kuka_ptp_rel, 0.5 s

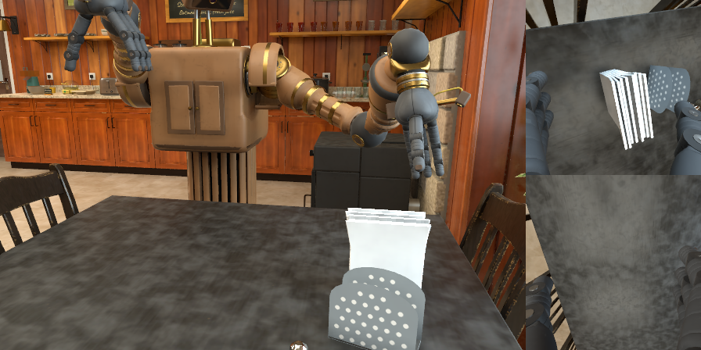R joints 112 -21 5 9 -115 -66, 666 20 431, 0 0 -100, 0 100 0, 126, tips 0 -75 145, 23 74 147, 0 74 147, -23 74 147. L joints 42 54 84 -137 108 -23, 591 613 239, 34 15 -93, 92 -27 29, 126, tips 0 76 145, 23 -74 147, 0 -74 147, -23 -74 147. Torso joints 648. Camera 1413 472 418, -95 -19 -24, -20 98 0

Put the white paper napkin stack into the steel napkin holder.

R: PTP_REL {A1 -0.02, A2 -0.02, A3 0.05, A4 -0.01, A5 -0.03, A6 0.02}
L: PTP_REL {A1 4.81, A2 -8.99, A3 -1.67, A4 -10.30, A5 2.57, A6 7.38}
